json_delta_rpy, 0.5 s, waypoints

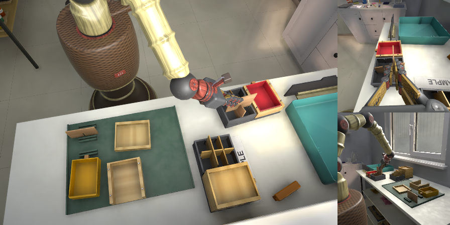R 708 268 137, 22 73 -64, 96 -28 1, 3. Camera 939 -174 853, -40 25 -88, 55 84 -1

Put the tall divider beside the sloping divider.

{"arm": {"position": {"x": 0.1, "y": 0.0, "z": -15.2}, "rotation": {"roll": -0.2, "pitch": 0.1, "yaw": 0.0}, "grip": 0.00}}
